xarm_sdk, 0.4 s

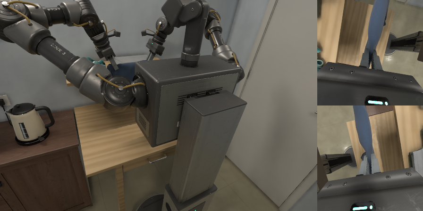R 407 -1 1302, 7 40 -91, 100 -1 7, 9. L 409 176 1301, 5 -41 -91, -100 1 -6, 9. Base. Camera -426 388 1623, 73 -42 -54, -46 -88 7
right.set_servo_cartesian([407.2, -1.3, 1302.5, 175.7, -23.7, 91.0])
right.set_gripper_position(66)
left.set_servo_cartesian([409.1, 175.5, 1300.8, -176.2, -23.9, -92.1])
left.set_gripper_position(70)
base.move(0.0, 0.0, 0.0)

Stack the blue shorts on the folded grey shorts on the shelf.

right.set_servo_cartesian([418.7, -28.4, 1359.2, 173.4, -23.5, 92.3])
right.set_gripper_position(36)
left.set_servo_cartesian([420.1, 148.3, 1357.2, -173.8, -23.7, -93.1])
left.set_gripper_position(39)
